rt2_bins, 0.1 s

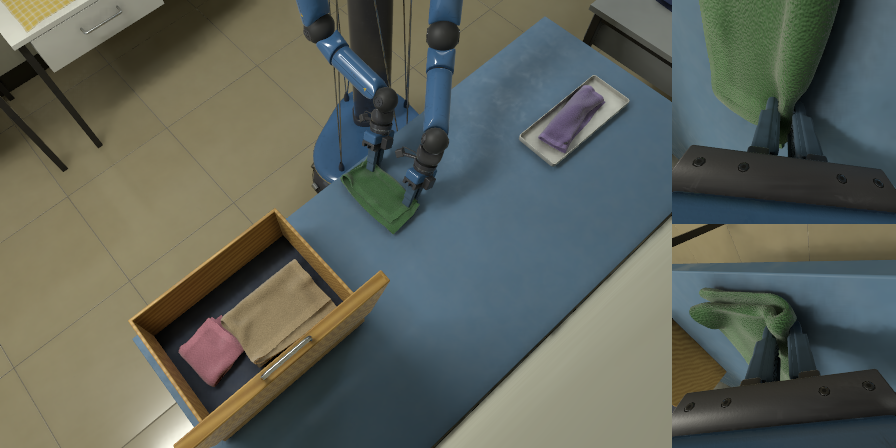R 500 -51 845, 51 -23 -83, -50 71 -50, 15. L 637 48 842, 38 -34 -86, -50 71 -50, 15. Base. Camera 1457 -133 2425, -44 -3 -90, 7 99 -7

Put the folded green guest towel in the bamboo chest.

0 128 128 128 125 128 128 235 129 127 128 125 128 128 235 128 128 128
